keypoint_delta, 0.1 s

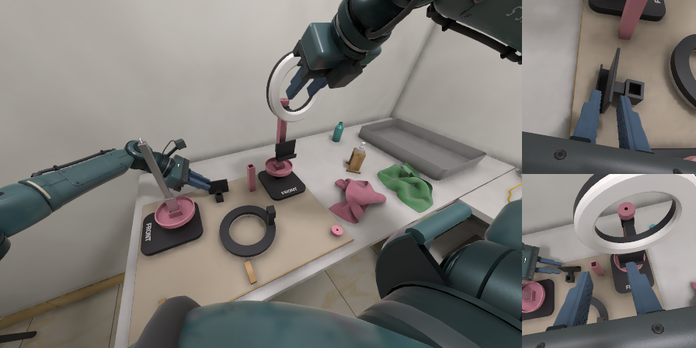R 82 95 369, -29 71 65, 91 0 41, 39. L -187 404 428, 71 69 18, 25 -1 -97, 20. Base. Head -24 40. Camera 467, 0 64 76, 100 0 0

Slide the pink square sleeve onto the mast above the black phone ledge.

R500500500 L507507501499500501499499501 B500500500
